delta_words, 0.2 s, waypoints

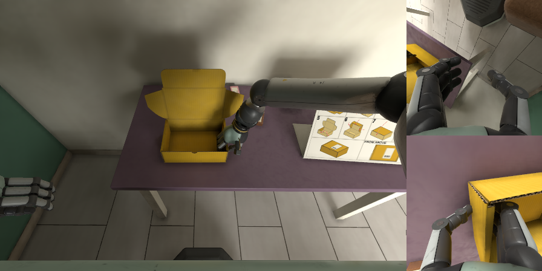R 93 633 420, -25 97 2, -97 -25 -1, 4, tips 0 -11 143, 23 11 145, 0 11 146, -23 11 146. L -414 468 146, 40 91 14, -86 42 -30, 50, tips 0 35 145, 23 -33 147, 0 -33 146, -23 -33 146. Base. Head 0 52. Camera 659, 0 79 61, 100 0 0

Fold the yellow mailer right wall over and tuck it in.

R up 3 tipaway 0 close 4t500505498i500496499m500495498r500495498 L right 0 close 1t500500500i500500500m500500500r500500500 B500500500
